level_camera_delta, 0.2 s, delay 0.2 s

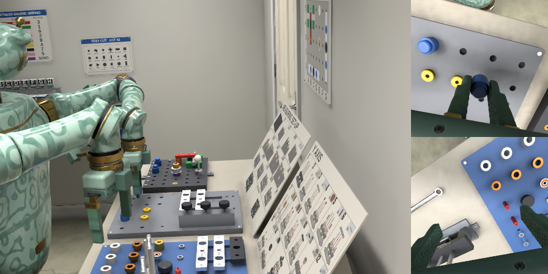R -211 432 946, 0 100 0, 30 0 95, 110. L -231 540 1415, -1 100 0, 2 0 100, 24. Base. Camera 599, -2 27 96, 100 6 0

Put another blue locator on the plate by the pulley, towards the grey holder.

R500500500 L540500590500500500476
